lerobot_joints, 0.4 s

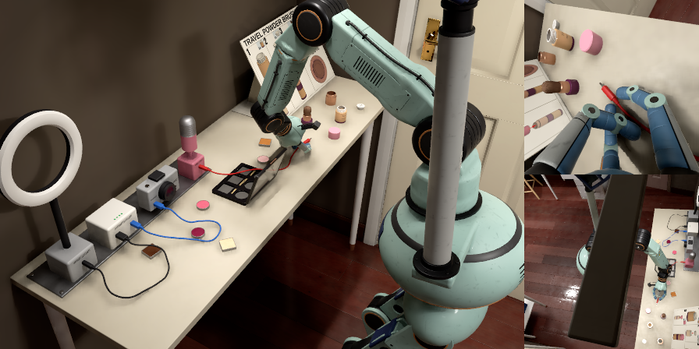R joints 7 50 102 -70 48 -29, 440 -240 145, -10 -71 -70, 8 70 -71, 26, tips 0 29 102, 17 7 146, -15 7 146. Torso joints 285. Base. Camera -201 1034 1084, 42 -68 -60, -85 -53 0
{"j1.pos": 7.2, "j2.pos": 49.9, "j3.pos": 102.5, "j4.pos": -70.0, "j5.pos": 48.4, "j6.pos": -28.6, "grip.pos": 19, "thumb_x.pos": 0.0, "thumb_y.pos": 28.7, "thumb_z.pos": 102.2, "index_x.pos": 16.8, "index_y.pos": 6.7, "index_z.pos": 146.1, "middle_x.pos": -15.4, "middle_y.pos": 6.8, "middle_z.pos": 145.5, "t1.pos": 285.2, "forward.pos": 0.0, "left.pos": 0.0, "turn_left.pos": 0.0}

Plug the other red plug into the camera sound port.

{"j1.pos": 7.3, "j2.pos": 50.2, "j3.pos": 102.2, "j4.pos": -70.0, "j5.pos": 48.4, "j6.pos": -28.7, "grip.pos": 24, "thumb_x.pos": 0.0, "thumb_y.pos": 28.6, "thumb_z.pos": 102.2, "index_x.pos": 10.3, "index_y.pos": 15.4, "index_z.pos": 147.3, "middle_x.pos": -14.4, "middle_y.pos": 14.8, "middle_z.pos": 148.7, "t1.pos": 284.9, "forward.pos": 0.1, "left.pos": -0.1, "turn_left.pos": 0.0}
